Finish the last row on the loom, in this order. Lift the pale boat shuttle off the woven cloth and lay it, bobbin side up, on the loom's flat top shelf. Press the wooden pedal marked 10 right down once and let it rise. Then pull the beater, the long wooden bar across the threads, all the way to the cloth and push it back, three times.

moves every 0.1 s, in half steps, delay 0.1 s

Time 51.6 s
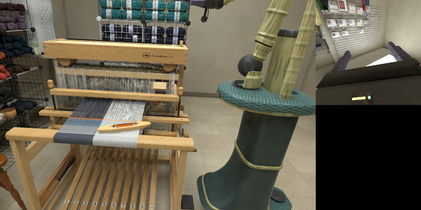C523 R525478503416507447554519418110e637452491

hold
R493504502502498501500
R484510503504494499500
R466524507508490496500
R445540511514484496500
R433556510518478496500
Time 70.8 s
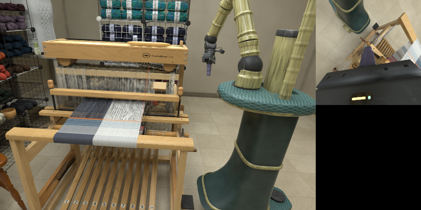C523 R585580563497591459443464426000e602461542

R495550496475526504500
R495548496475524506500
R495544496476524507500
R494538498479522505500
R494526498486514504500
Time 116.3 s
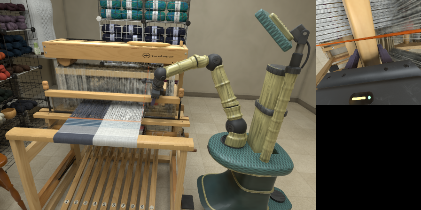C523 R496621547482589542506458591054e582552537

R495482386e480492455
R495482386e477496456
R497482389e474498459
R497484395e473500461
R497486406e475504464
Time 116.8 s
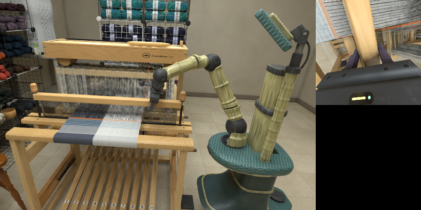C523 R494617519482589542506458591054e577551526

R499490430e480504474
R499494453e486502485
R500498477e493502491
Re497502497
hold
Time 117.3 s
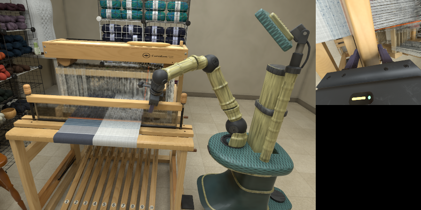C523 R494614507482589542506458591054e572551520

hold
R502502501
R503506516
R503510546
R505516572
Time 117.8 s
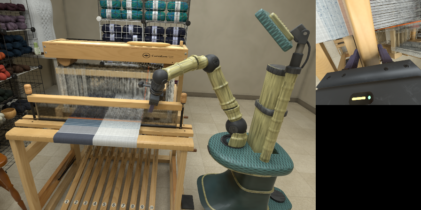C523 R494615510481589542506458591054e573551521

R504518591e525500538
R505520599e523502544
R504522603e523504542
R505522601e520506541
R505520601e518510540
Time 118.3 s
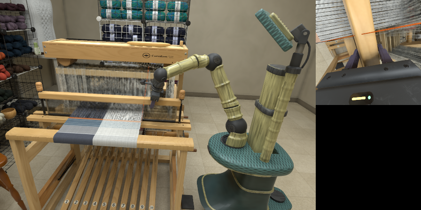C523 R495620537481589542505458591054e580551531

R505520601e515512541
R505520595e511512540
R503518582e509512535
R503514558
R501508534
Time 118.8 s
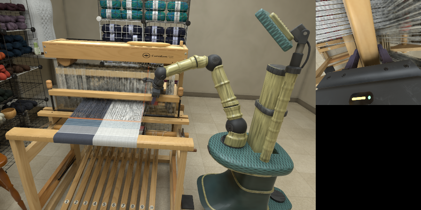C523 R497624562482589542505459591054e584554542

R500506513
R499504502
R499502491
R498498476
R498492444
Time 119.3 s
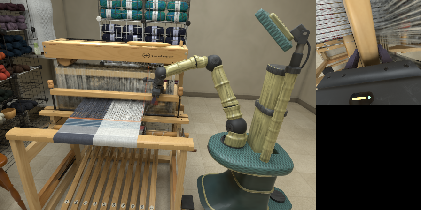C523 R497624564482589542505459591053e584555543

R496488416
R496484397e489486460
R496484391e486490461
R497482389e483490458
R495482386e480492455
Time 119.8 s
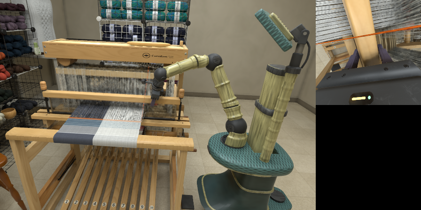C523 R496621542482589542506458591054e581552535

R495482386e477496456
R497482387e474500459
R497484395e473502461
R497486406e475502464
R497490429e480502474
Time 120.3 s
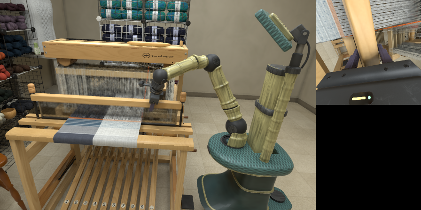C523 R494616514482589542506458591054e575551524

R499494455e486502485
R500498477e494502494
R501500490e499502497
R502502501e504500501
R501504515e507498509
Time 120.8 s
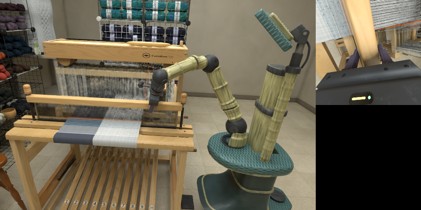C523 R494615507482589542506458591054e572551520

R503510546e514498520
R504516573e521498531
R504518591e525498536
R504520597e525500538
R505520601e522502540
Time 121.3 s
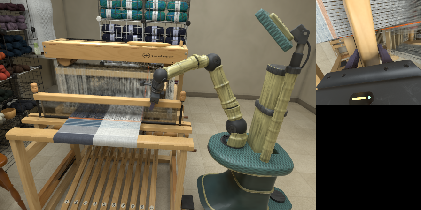C523 R495618525481589542505458591054e577550526

R504520603e520506541
R504520603e518510540
R505520601e515512541
R503520594e512512538
R503518582e509512535
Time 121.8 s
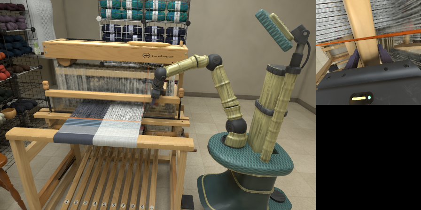C523 R496623554482589542505459591054e583552538

R501512558
R501508534
R500504513
hold
hold
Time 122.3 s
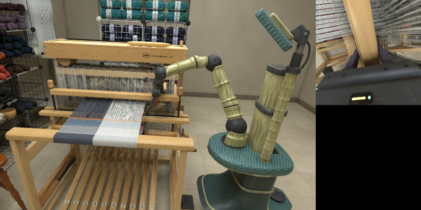C523 R497625565482589541505459591053e584555544

R499502504502498501517
hold
hold
R500500500
R503496497
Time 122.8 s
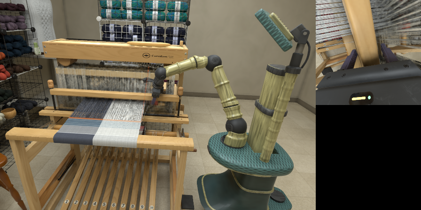C523 R497625565481589542505458591070e584555544

R505488493
R505474485
R511454474
R520436460500500500507
R534432451e536470458
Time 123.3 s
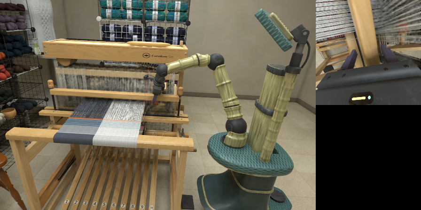C523 R499617561481589542504458591070e586552540

R547436444500502500511e547466451
R557442440
R562448439501500498508
R559456447
R550464454498500499503
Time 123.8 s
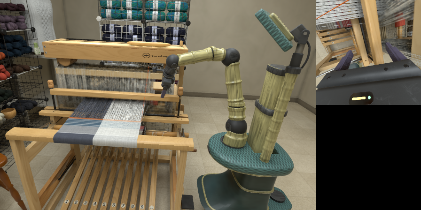C523 R513601545481588543505457590096e600542524

R535474468
R519486481
R508496494
R503498499
hold
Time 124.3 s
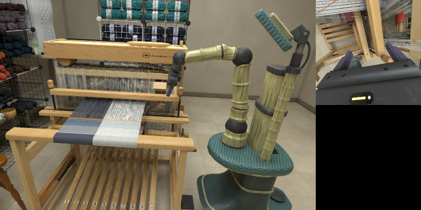C523 R519596538481589542505458591099e608538506

hold
hold
hold
hold
hold
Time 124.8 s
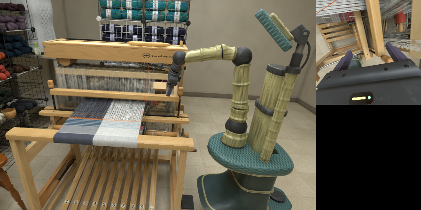C523 R519596538481589542505458591099e608538506

hold
hold
hold
hold
hold
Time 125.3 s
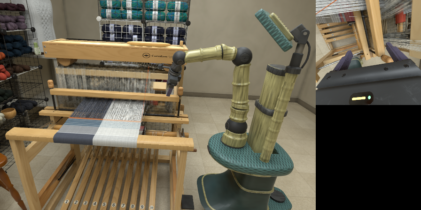C523 R519596539481589542505458591099e608538506

hold
hold
hold
hold
hold
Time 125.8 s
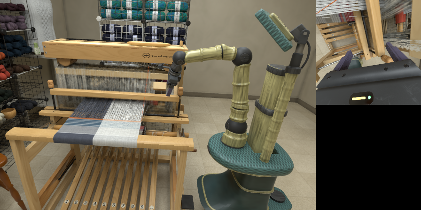C523 R519596539481589542505458591099e608538506

done
